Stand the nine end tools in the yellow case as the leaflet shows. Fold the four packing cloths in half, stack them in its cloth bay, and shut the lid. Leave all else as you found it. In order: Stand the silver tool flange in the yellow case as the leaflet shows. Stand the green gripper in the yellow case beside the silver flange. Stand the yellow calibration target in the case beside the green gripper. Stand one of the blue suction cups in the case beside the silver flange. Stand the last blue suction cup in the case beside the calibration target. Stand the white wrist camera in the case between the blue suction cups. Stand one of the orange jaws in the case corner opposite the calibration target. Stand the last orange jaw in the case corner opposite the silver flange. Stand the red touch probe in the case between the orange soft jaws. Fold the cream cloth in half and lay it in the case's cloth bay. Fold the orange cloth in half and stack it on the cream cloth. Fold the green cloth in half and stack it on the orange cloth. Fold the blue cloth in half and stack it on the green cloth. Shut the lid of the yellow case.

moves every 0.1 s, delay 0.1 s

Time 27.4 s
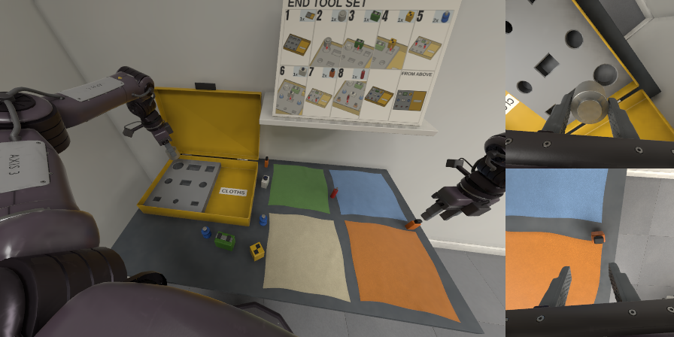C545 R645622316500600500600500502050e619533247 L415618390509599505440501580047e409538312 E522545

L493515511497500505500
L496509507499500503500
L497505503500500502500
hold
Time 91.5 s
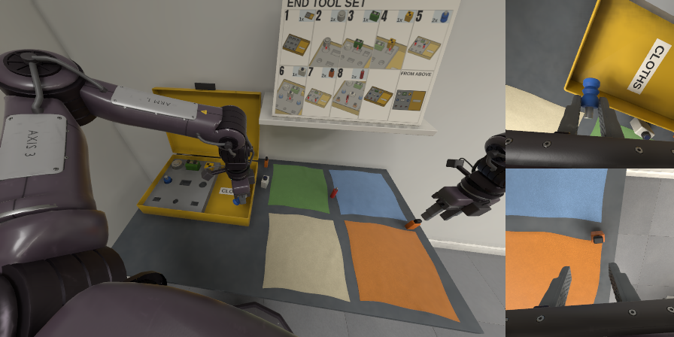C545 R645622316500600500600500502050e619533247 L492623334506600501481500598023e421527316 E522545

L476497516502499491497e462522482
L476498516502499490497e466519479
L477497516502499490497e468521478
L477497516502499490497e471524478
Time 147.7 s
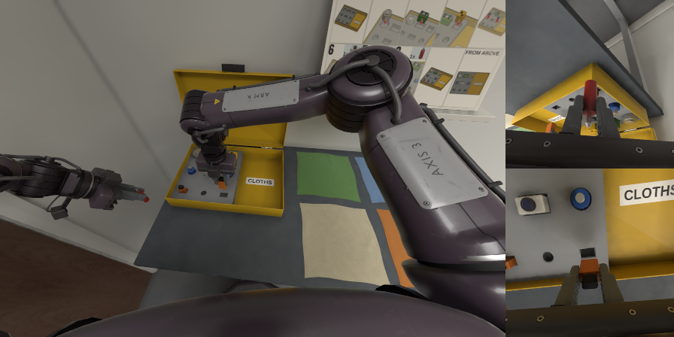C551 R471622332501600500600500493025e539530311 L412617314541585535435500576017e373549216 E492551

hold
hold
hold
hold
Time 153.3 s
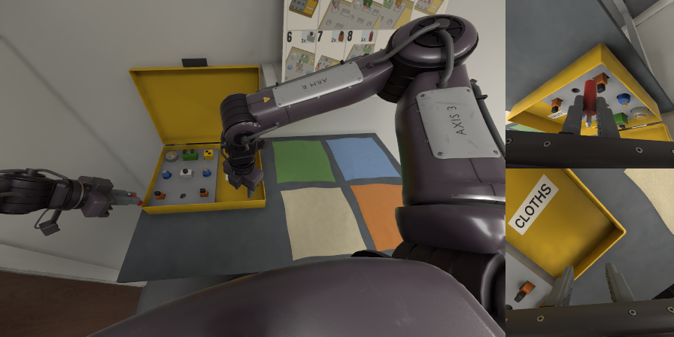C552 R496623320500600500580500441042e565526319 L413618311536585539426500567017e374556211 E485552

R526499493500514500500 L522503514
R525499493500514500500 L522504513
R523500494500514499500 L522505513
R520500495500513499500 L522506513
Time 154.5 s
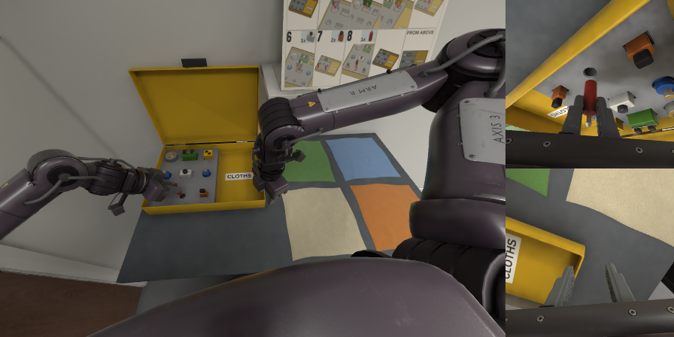C552 R514623316500600500551500414042e584529315 L438628326536585539426500567017e377571234 E485552

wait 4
R500500499
hold
hold
hold
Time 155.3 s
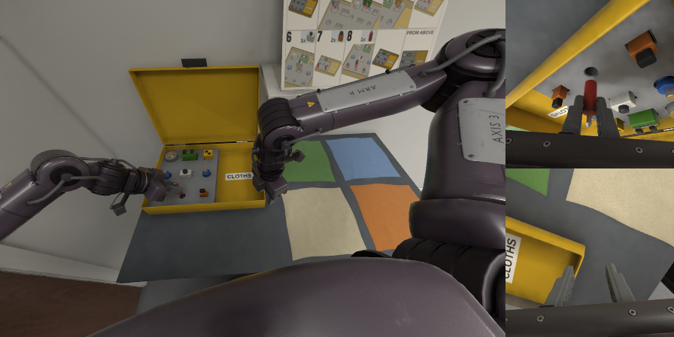C552 R514623316500600500551500414042e583529315 L438628327536585539426500567017e377572235 E485552

L501501499
L501502499500500501500
L501504499
L501506499
L501508499
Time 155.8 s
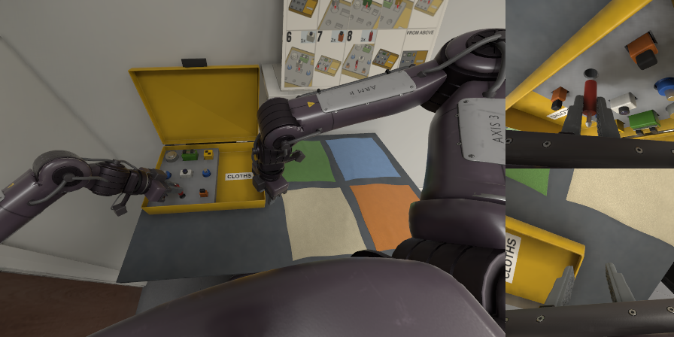C552 R514623316500600500551500414042e583529315 L438629327535585539426500567017e377572235 E485552

L500509499500499500500
L500509499
L501508499
L501508499
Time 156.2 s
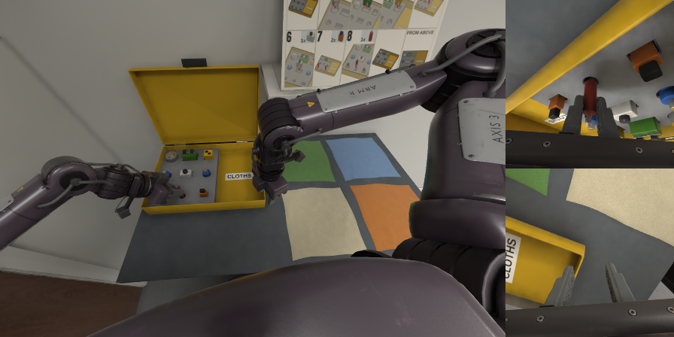C552 R514623316500600500551500414042e583529315 L438633327535585539425500567017e378573234 E485552

L501508499
L501507499
L501506499
L500504499
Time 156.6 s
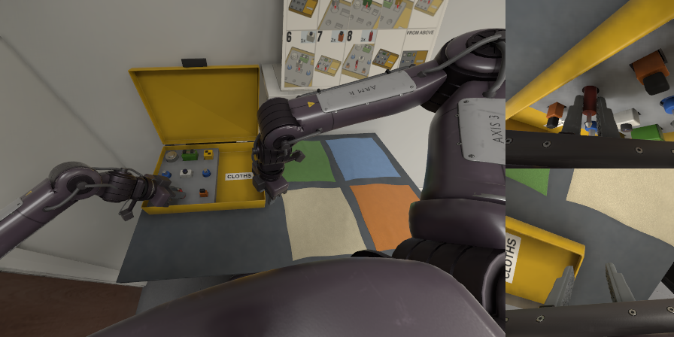C552 R514623316500600500551500414042e583529315 L438637327535585539425500567017e378575234 E485552

L500502499
hold
hold
hold
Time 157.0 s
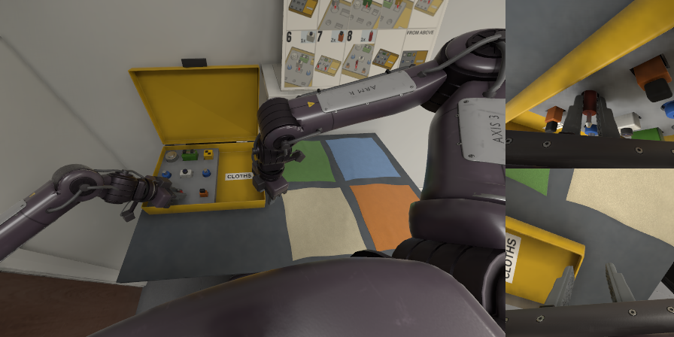C552 R514623316500600500551500414042e583529315 L438639327535585539425500567017e378575234 E485552

L501499499500500500514
hold
hold
hold
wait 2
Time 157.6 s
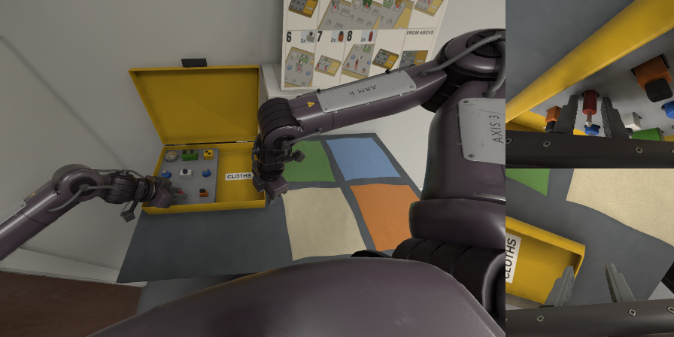C552 R514623316500600500551500414042e583529315 L438639326535585539425500567031e378575234 E485552

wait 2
L500494500
L500487499
L499479499500500501500
L500473498499501502500
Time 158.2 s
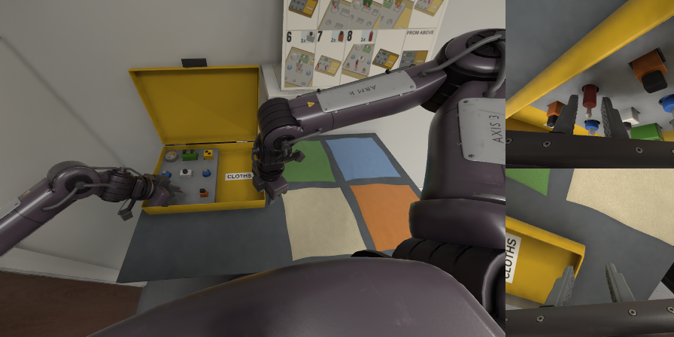C552 R514623316500600500551500414042e583529315 L438635326535585539425500567031e378574234 E485552

L504471493496502503500
L509474488494503505519e502489520
L517482483492505508500e504486527
R501499499 L523490478491506509500e507484532
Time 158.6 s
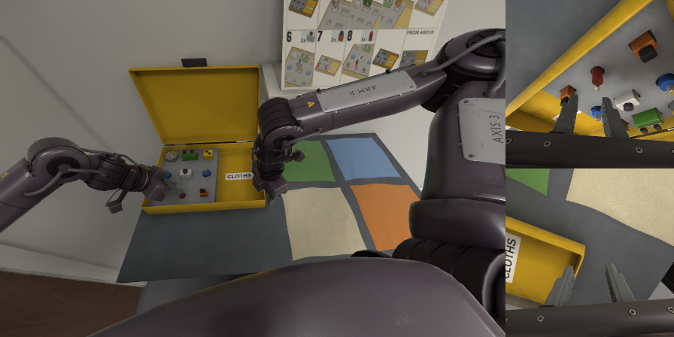C552 R514623316500600500551500414042e583529315 L440624323531589533428500569031e378570239 E485552

L527495475491506509500e510482534
L528498474491507510500e513482536
L529499475492507510500e515474537
L531500475493507509500e519470538
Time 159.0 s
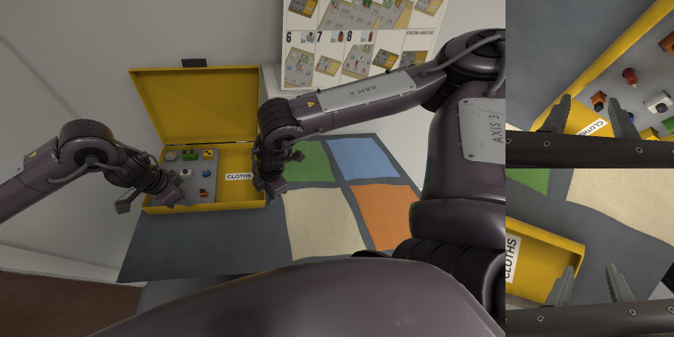C552 R514623316500600500551500414042e583529315 L450622314521596519434500575050e381563253 E485552

L531500475493506508500e522470536
L530500476493506508500e526472535
L530500477495506507500e529473532
L530500478495506506500e534475530
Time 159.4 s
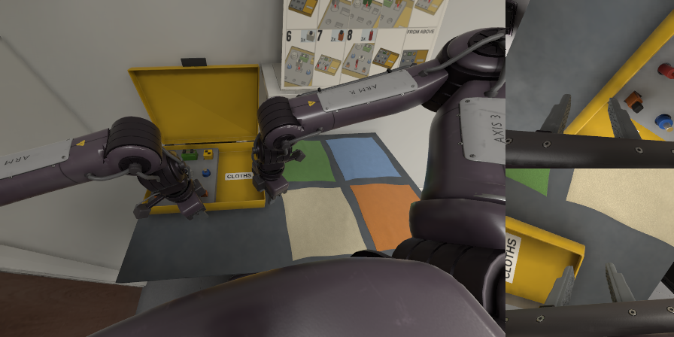C552 R514622315500600500551500414042e583528315 L465622302508599506443499582050e391549268 E485552

L527500481496505505500e533477525
L522501485497504504500e529481519
L515500489498503503500e520486512
L510499493e512490506
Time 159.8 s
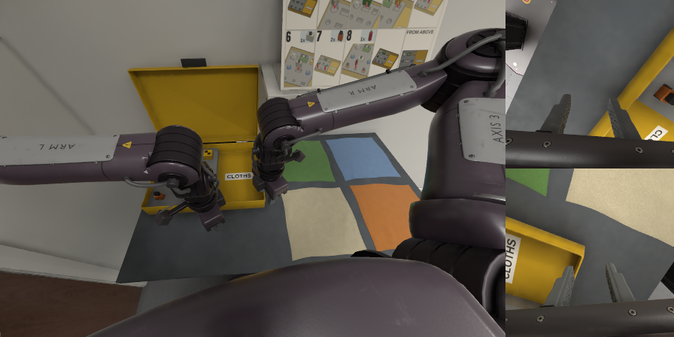C552 R514623315500600500551500414042e583529315 L475623295500600501449500586050e404539279 E485552

hold
L501500498500500500500
hold
hold
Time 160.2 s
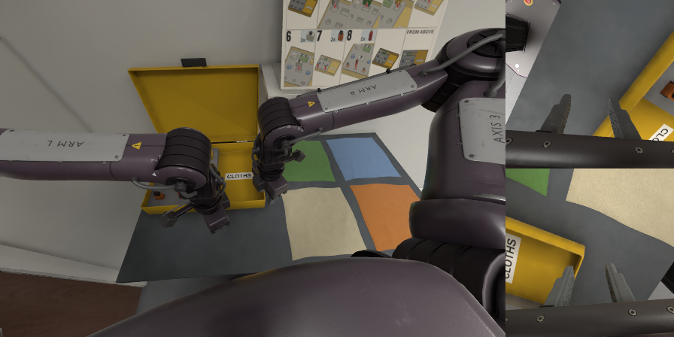C552 R514622315500600500551500414042e583529315 L477623294500600500449499586050e408536281 E485552

B500500499
B501497492
B502491479
B503485463
L503499500 B504480450
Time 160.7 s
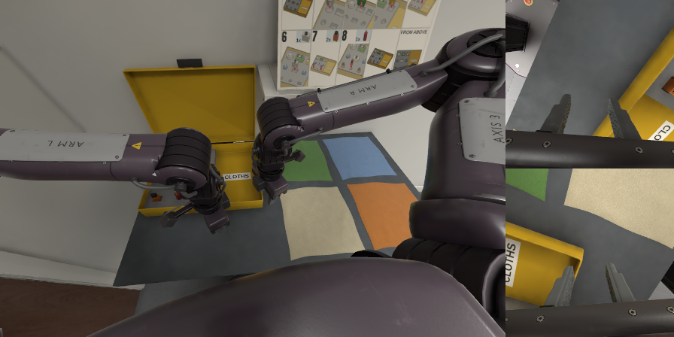C552 R514622316500600500551500414042e584529316 L478623294500600501449500586050e409536282 E485552

B505476440
B506473433
B506472430
B506473431
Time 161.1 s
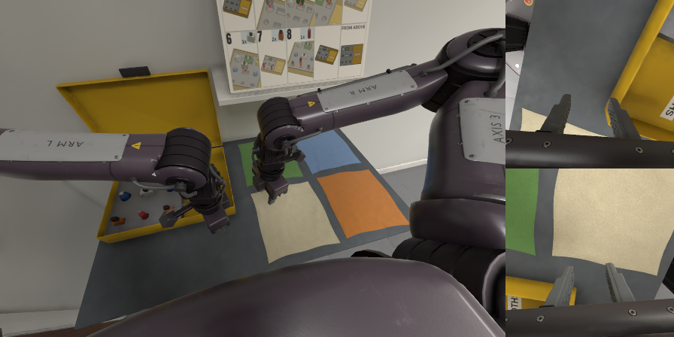C552 R514623315500600500551500414042e587529314 L477623294500600500449500586050e411536285 E485552

B505475435
B504477441
B504481452
B503486465
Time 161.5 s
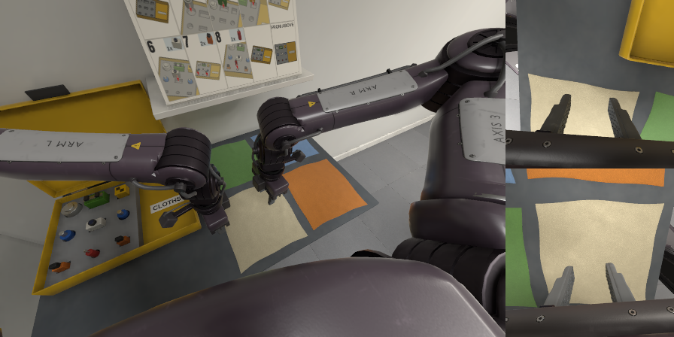C552 R514623315500600500551500414042e583529315 L477623293500600500449500586050e408536281 E485552

B502492480
hold
hold
hold
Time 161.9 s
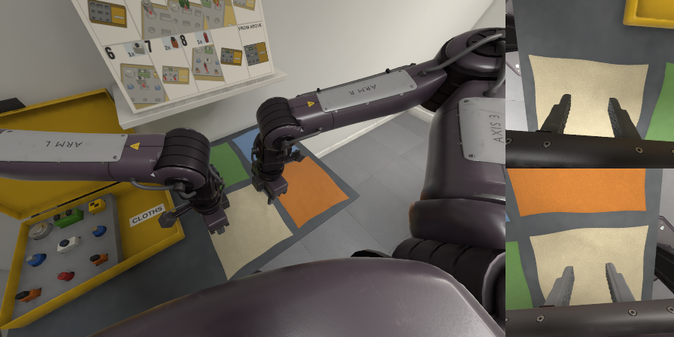C552 R513623315500600500551500414042e582529315 L476623293499600500449500586050e407536281 E485552

hold
hold
hold
hold
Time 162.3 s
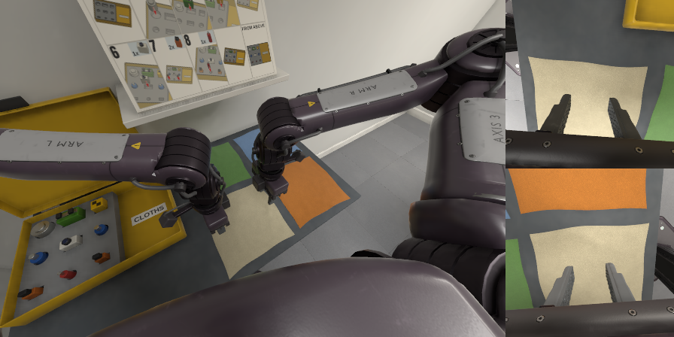C552 R514622316500600500551500414042e583529315 L477623294500600500449500586050e408536281 E485552

hold
R500504499500500500504 L500504499500500500496
R500509499 L500509499e502498501
R500515499 L500515499e503494501
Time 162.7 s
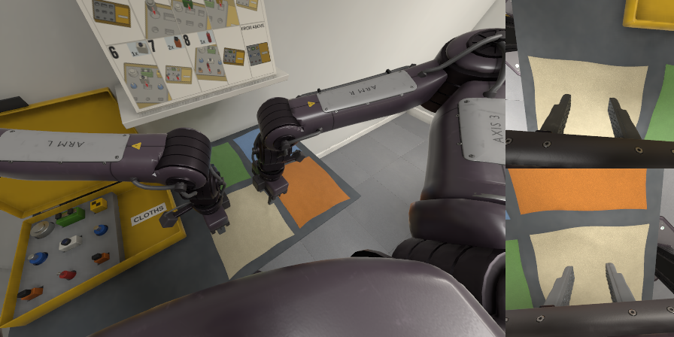C552 R514623316500600500551500414042e583529315 L477623294500600500449500586050e408536282 E485552

R500519500 L500520499e507495503
R501524500 L501524499e509499505
R501528500 L501527499e507507506
R500528499 L500528499e502514505
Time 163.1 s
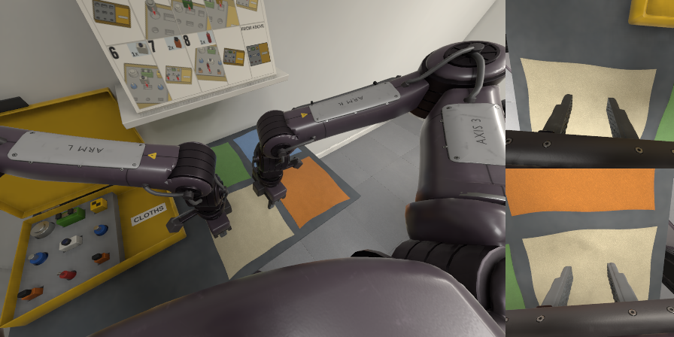C552 R514632316500600500551500414046e582533317 L477632294500600500449500586046e411535283 E485552

R500527499 L499527499500499499500
R500523499 L500523499e499521503
R499519499 L500519499e500518503
R500513499 L500514499
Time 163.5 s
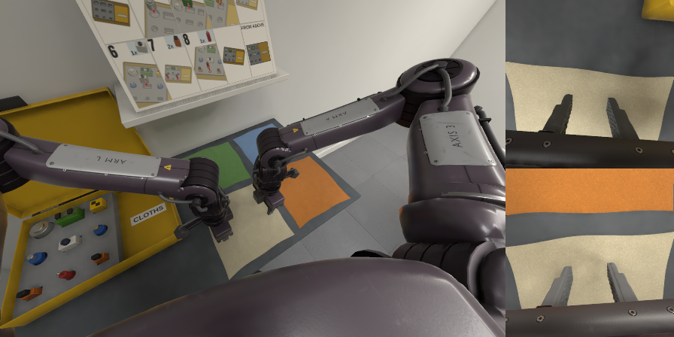C552 R514644316500600500551500414046e579540319 L478644294500600500448500586046e412542285 E485552

R500508499 L500508499
R500504499 L500503499
hold
hold
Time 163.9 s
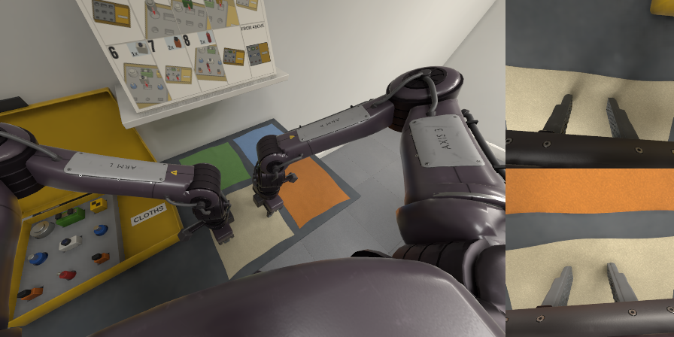C552 R514649316500600500551500414046e578542320 L478648294500600500448500586046e413545285 E485552

hold
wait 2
R499498499
hold
R499499498
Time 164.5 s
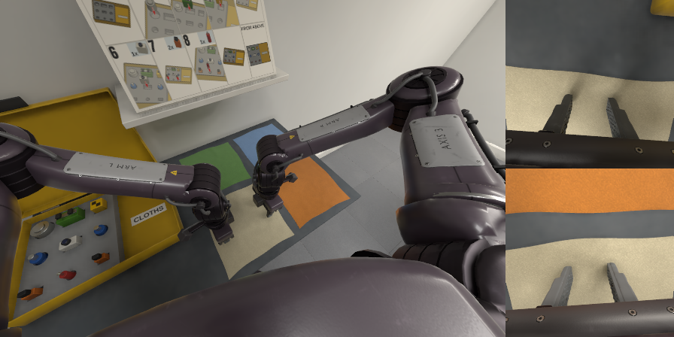C552 R514648316500600500551500414046e578542320 L478648294500600500448500586046e413545285 E485552

hold
hold
R500501500 L500501499
R501503500 L500503499
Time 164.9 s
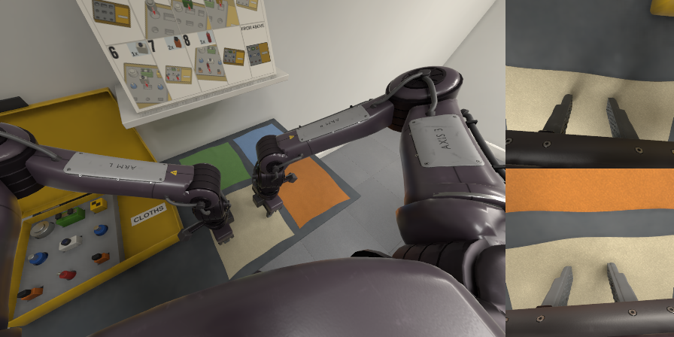C552 R514648316500600500551500414046e578542320 L478648294500600500448500586046e413545285 E485552

R501503499 L500503499500501501500
R501502499501499500500 L500503499
hold
R500500499
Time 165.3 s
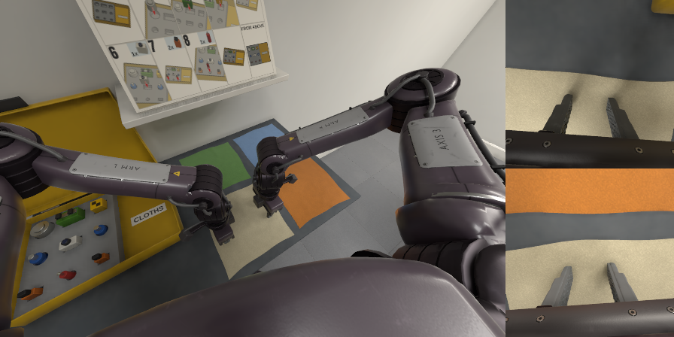C552 R514650316500600500552500414046e578543320 L478650294499600500449500586046e414546286 E485552

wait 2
R500501499
R500501499500500500495 L499502499500500500495
hold
R500501499500500500495
hold
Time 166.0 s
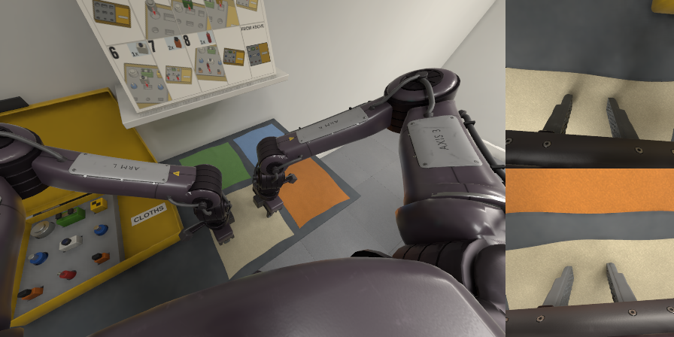C552 R514650316500600500552500414044e578543320 L478650294500600500449500586046e413546286 E485552

R500501500500500500493 L499502499500500500493
hold
hold
R500501500501501500495 L500502499500500500494
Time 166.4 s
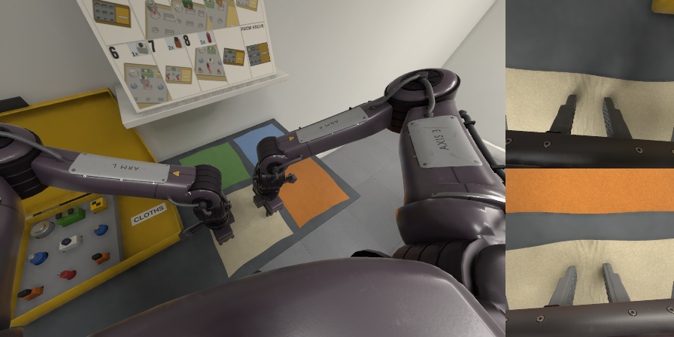C552 R514650316500600500552500415035e578543321 L478650294500600500449500586035e413546286 E485552

hold
R500501500500500500500
R500501500500500500494 L499502499500500500494
hold
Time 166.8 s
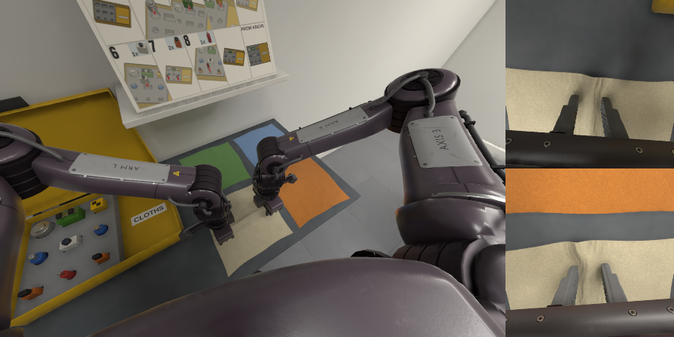C552 R515650316500600500552500414030e578543321 L478650294500600500449500586030e413546286 E485552

R500501499500500500493 L499502499500499500494
hold
hold
R500501500501500500495 L499502499500500500493
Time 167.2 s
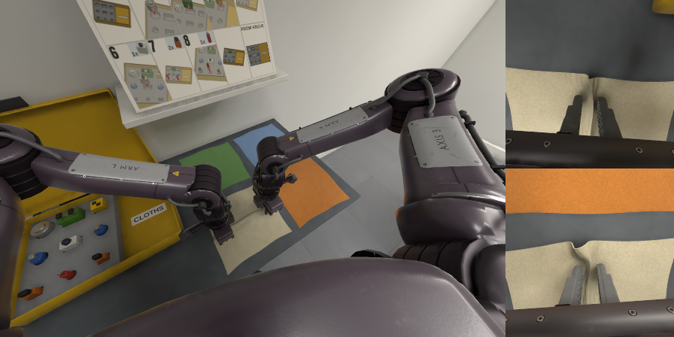C552 R514650316500600500552500414018e578543321 L478650294500600500449500586019e413546286 E485552

hold
hold
R500501499500500500493 L499502499500500501493
R500501499500500500493 L499502499500500501493
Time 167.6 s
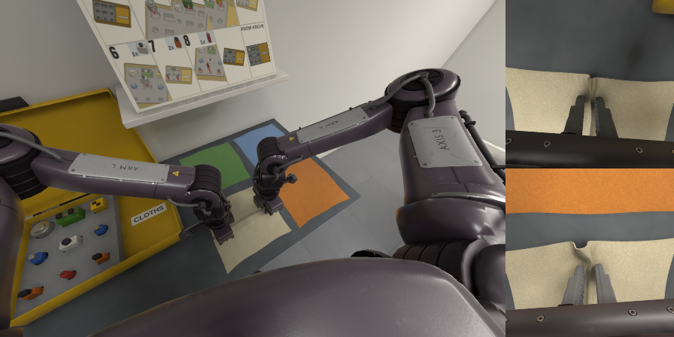C552 R515650316500600501552501414007e578543321 L478650294500600500449500586007e413546286 E485552

R500501499500500500495 L500502498500500500500
hold
hold
hold
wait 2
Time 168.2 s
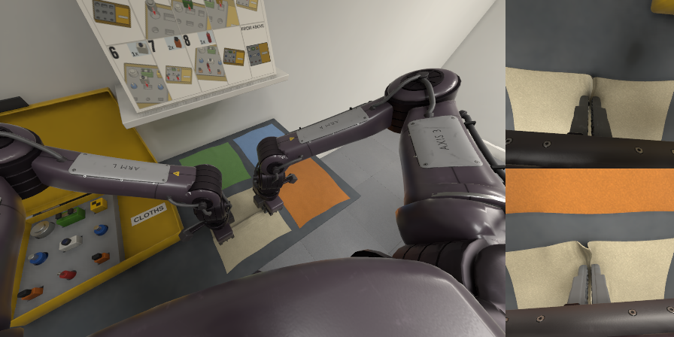C552 R515650316500600500552501414005e578543320 L478650294500600500449499586004e413546286 E485552

hold
hold
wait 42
R500498499 L500498498
R500494499 L500494498
